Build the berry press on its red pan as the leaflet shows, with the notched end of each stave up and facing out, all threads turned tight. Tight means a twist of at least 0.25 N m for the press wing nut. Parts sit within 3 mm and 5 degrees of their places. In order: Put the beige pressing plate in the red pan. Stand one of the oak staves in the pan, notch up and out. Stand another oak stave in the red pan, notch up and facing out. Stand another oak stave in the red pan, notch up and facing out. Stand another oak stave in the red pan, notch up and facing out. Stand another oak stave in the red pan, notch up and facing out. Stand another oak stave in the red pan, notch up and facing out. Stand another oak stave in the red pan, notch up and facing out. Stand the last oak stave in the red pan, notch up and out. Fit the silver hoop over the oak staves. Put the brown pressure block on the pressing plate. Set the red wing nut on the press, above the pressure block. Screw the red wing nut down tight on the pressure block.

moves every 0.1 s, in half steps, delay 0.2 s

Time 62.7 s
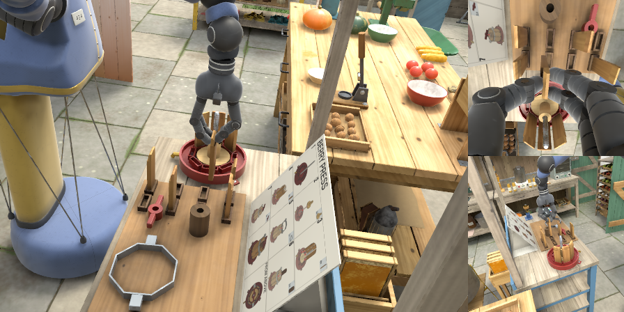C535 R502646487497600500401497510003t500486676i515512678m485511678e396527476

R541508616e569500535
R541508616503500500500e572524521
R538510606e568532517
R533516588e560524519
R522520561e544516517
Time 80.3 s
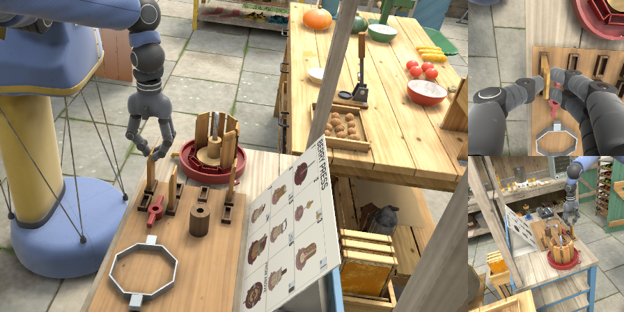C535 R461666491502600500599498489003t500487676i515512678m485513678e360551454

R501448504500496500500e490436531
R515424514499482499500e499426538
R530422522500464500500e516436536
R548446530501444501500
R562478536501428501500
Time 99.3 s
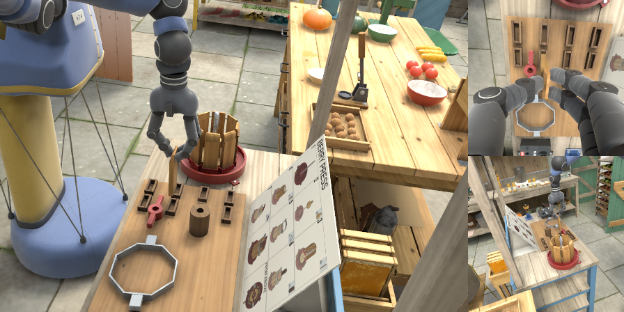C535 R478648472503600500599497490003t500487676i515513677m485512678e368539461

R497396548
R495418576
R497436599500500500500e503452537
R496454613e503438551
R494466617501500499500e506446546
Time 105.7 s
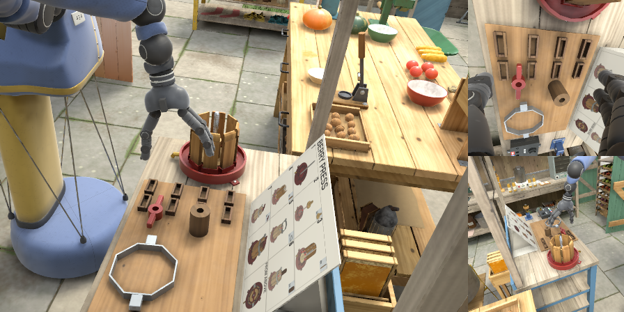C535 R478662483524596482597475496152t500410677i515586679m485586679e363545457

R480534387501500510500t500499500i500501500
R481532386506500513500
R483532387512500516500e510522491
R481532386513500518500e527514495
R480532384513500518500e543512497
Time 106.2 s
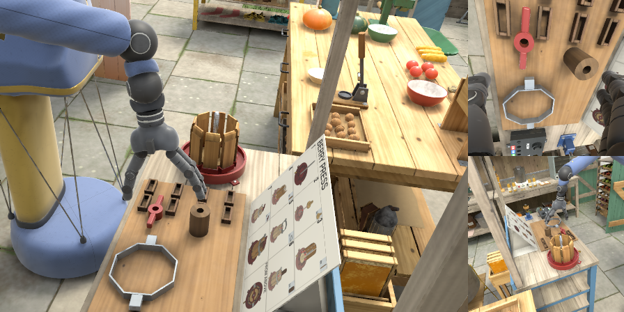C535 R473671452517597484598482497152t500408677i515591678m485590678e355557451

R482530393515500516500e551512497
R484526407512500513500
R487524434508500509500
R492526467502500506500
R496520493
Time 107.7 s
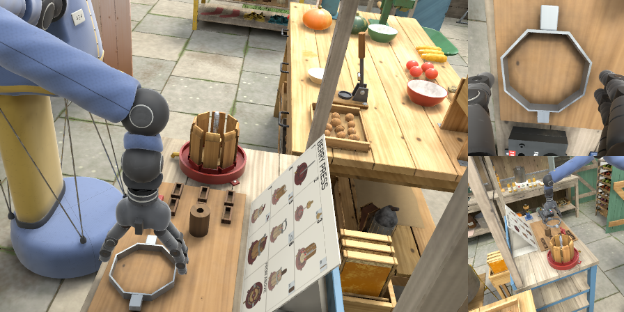C535 R468688416500600500600500496152t500413679i515587679m485587679e369562450

R497514503
Rt500504500i500498500m500497500
Rt500502500i500499500m500498500
Rt500505501i500497501m500496501
Rt500513503i500490503m500490503
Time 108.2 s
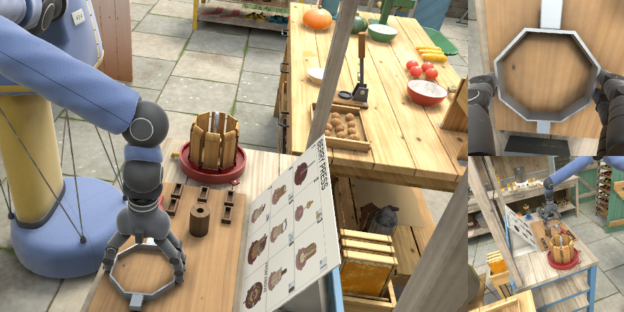C535 R468693416500600500600500496141t500418680i515582681m485582680e370565449

R497498503t500515504i500488503m500488503
Rt500517503i500486503m500485503
Ri500486502
Rt500517502
hold
R497494503t500518503
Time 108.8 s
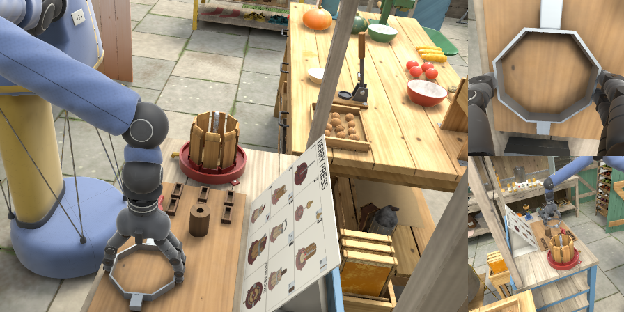C535 R468694416500600500600500496140t500419679i515581681m485581680e370566449

R498476504
R498452504
R501418510
R503392519497500497500
R509388540493500493500e476454516
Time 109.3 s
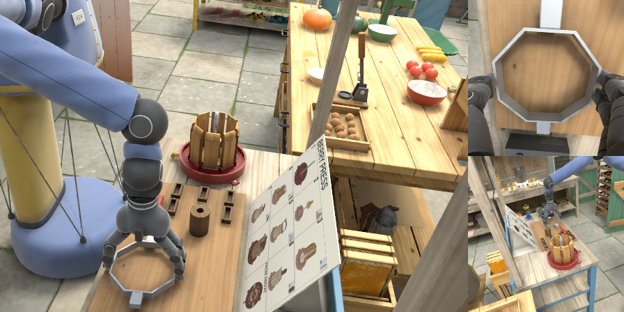C535 R468690416500600500600500496139t500419679i515581680m485581680e369564450

R515398565491500490500e468458515
R519426588487502488500
R527442602484502485500
R529454611484502482500
R530458612487500482500
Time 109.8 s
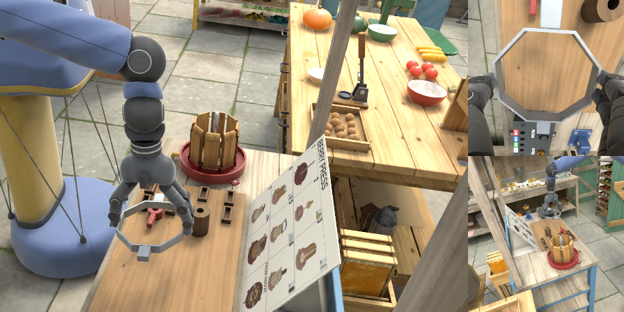C535 R471666429507599492600492496139t500419679i515581680m485581680e360553453

R530460612488500484500
R529460611491502487500
R530460612496502490500e527468516
R530460609502500493500e534462520
R530460609504500496500e543460524
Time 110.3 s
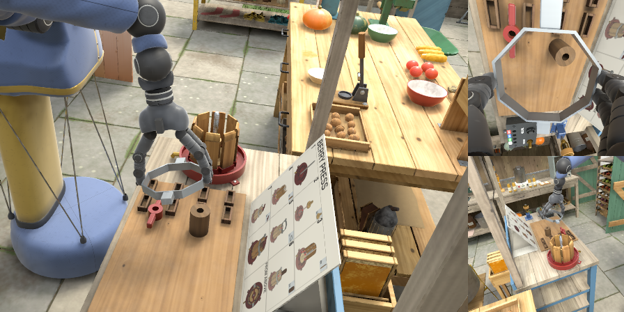C535 R480656458521595479597477496139t500419679i515581680m485581680e358548456

R529460608507500499500e548460527
R532460608511500503500e556454536
R532460608512500508500
R533458610513500512500
R533456610516502515500
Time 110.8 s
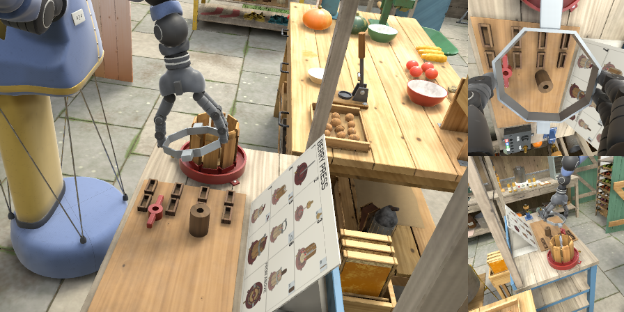C535 R488647486523596482597476494139t500419679i515581680m485581680e371534465

R535458608516502518500
R533462607516502518500
R535480608516500518500
R532504600515500516500
R522540564511500512500e575542495
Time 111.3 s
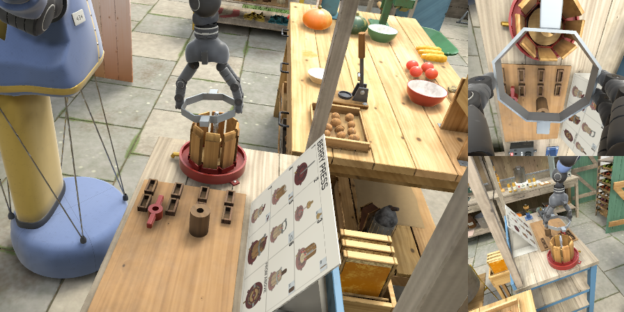C535 R497638515509599492599491491139t500419679i515581680m485581680e391519481

R508566527e553568466
R500568503i500488503m500487503
R499548501
R498528504
R498518504
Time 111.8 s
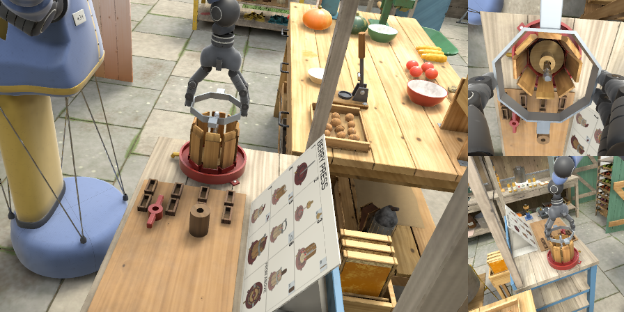C535 R502650529500600499600500490139t500419679i515581680m485581680e408526483

R497508503
hold
hold
hold
R500498503497502500500
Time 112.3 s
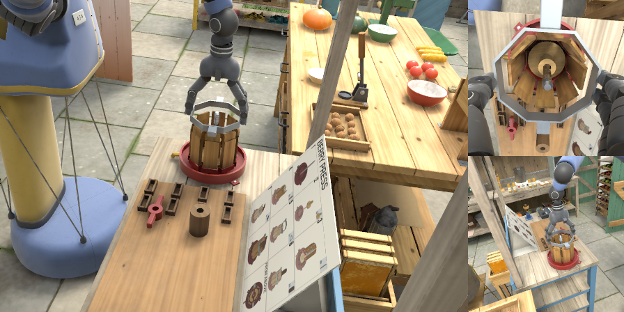C535 R502655530500600500600500490139t500419679i515581680m485581680e410528481

R500502503
R500504503497500500500
R499506501497500500500
R499506501497500500500
R499508501
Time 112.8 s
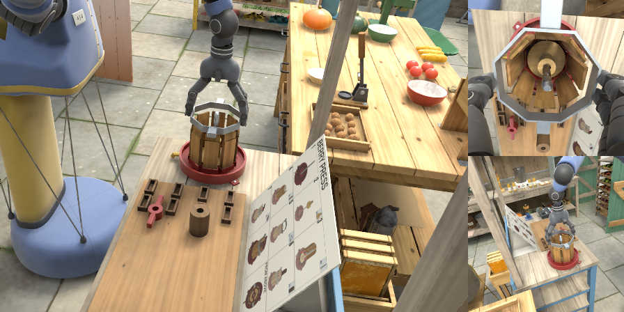C535 R502657530500600498599500490139t500419679i515581680m485581680e411528482

R499508501
R497508503
R497510503
R498512504
R500512503
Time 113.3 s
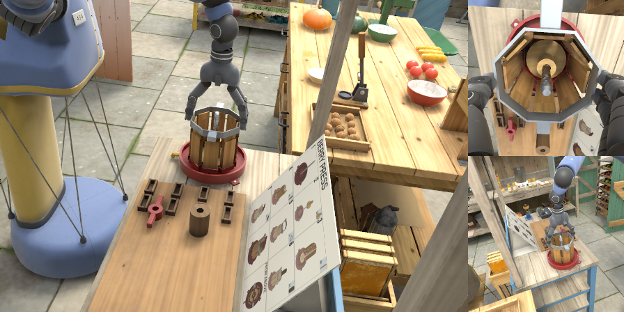C535 R502660529500600497599500490139t500419679i515581680m485581680e413529482

R499508501
R499502501
R497498503
hold
hold
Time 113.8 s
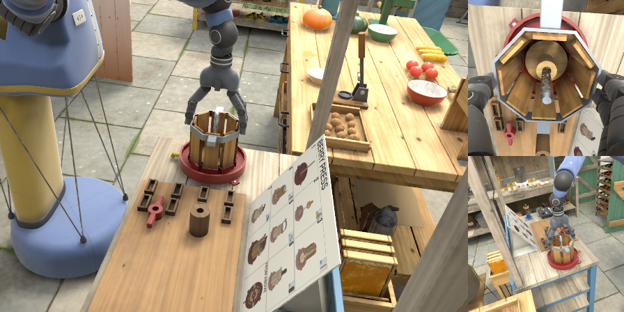C535 R502663529500600497599500490139t500419679i515581680m485581680e414530482

R499500501t500514503i500491502m500491502
Rt500505501i500497501m500497501
Rt500499500i500501500m500501500
Rt500498500i500502500m500502500
R497498503t500497500i500503500m500503500
Rt500497501m500502501
hold
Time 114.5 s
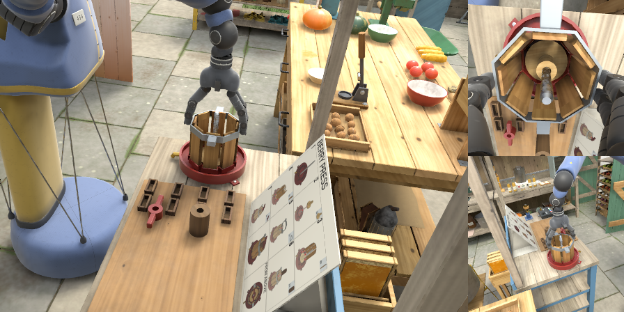C535 R502664529500600497599500490145t500416678i515583680m485583680e415531482

Rt500496499i500502499m500502499
Rt500496498i500503499m500502498
Ri500503499m500503498
Rt500498499i500503499m500503499
hold
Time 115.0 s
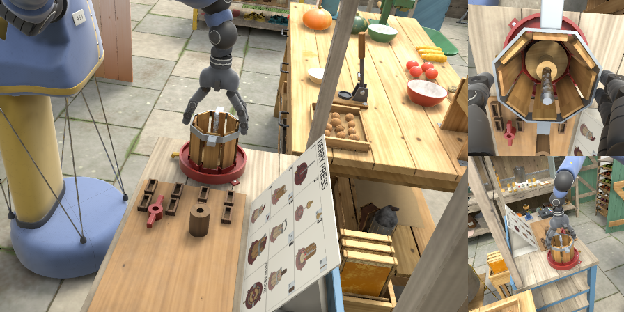C535 R502664529500600497599500490152t500411677i515587679m485587679e414531482

hold
R498478504
R497456500
R496442480497492497500
R490448455496482496500t500504500i500496500m500496500
R487476426493472495500t500512500i500488500m500489500
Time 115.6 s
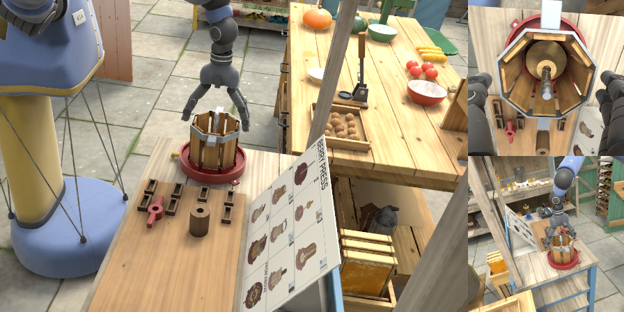C535 R502660529500600497599500490152t500409677i515589678m485589678e412529482

R485508401490464495500m500489500
R485524393489460494500t500509499i500489499m500490499
R484526391486458494500t500507499i500489499m500490499
R482524393486458494500t500506500i500489500m500489500
R482524393485460495500t500506500i500488500m500488500
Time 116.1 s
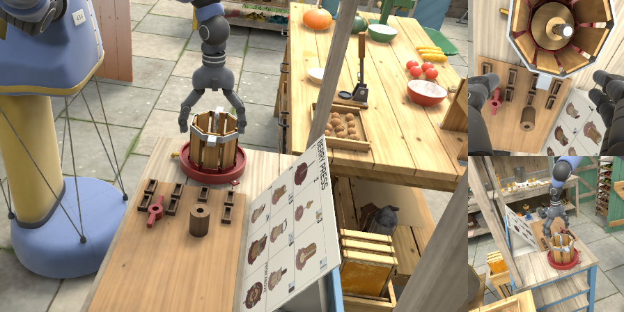C535 R499656508507600493598495517132t500422677i515576678m485576679e399530475

R482524390485460495500t500507500i500487500m500488500
R482524390483460496500t500508500i500488500m500488500
R482524393483460496500t500508500i500488500m500488500
R485524396483460496500t500509500i500495500m500489500
R487522410483466496500t500509500i500495500m500495500
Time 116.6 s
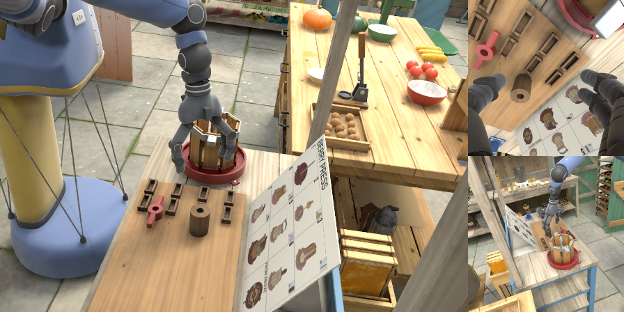C535 R496663479516598486585494553103t500432677i515557678m485559678e384538465

R487522426485474498500t500509500i500496500m500496500
R493522458490484498500t500509500
R497522484t500499500
R499514499497500500500t500506500i500493500m500493500
Rt500501500i500499500m500499500
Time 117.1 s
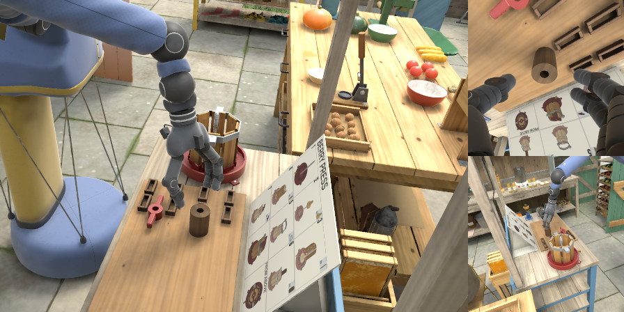C535 R493670457523595481567499574080t500446677i515549678m485549678e374546458

Rt500510499i500495499m500495499
Rt500502500i500503500m500503500
R499498501t500503500i500496500m500496500
R501510499t500505500i500495500m500495500
R506522495t500505500i500495500m500495500
